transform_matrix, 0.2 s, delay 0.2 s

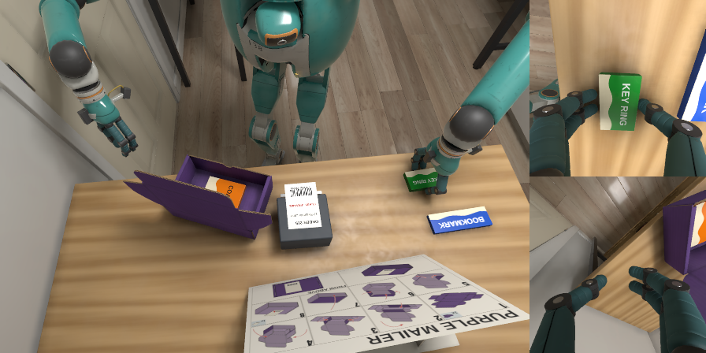R 521 -287 122, 25 13 -96, 27 94 20, 30, tips 0 -24 145, 12 23 146, -12 23 146. L 351 469 17, 1 -1 -100, 91 42 0, 55, tips 0 36 145, 12 -36 146, -12 -36 146. Base. Camera 809 241 789, -40 -20 -89, -30 95 -8
right matrix: -0.929 0.271 0.252 0.521 0.309 0.942 0.127 -0.287 -0.203 0.196 -0.959 0.122; gripper: 0.030; thumb: 0.000 -0.024 0.145; index: 0.012 0.023 0.146; middle: -0.012 0.023 0.146
left matrix: -0.424 0.906 0.008 0.351 0.906 0.424 -0.009 0.469 -0.012 0.003 -1.000 0.017; gripper: 0.055; thumb: 0.000 0.036 0.145; index: 0.012 -0.036 0.146; middle: -0.012 -0.036 0.146
base: 0.000 0.000 0.000

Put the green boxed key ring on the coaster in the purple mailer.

right thumb: 0.000 -0.024 0.146
left matrix: -0.425 0.905 0.008 0.351 0.905 0.425 -0.008 0.469 -0.010 0.004 -1.000 0.017; gripper: 0.033; thumb: 0.000 0.025 0.143; index: 0.012 -0.028 0.145; middle: -0.012 -0.027 0.145
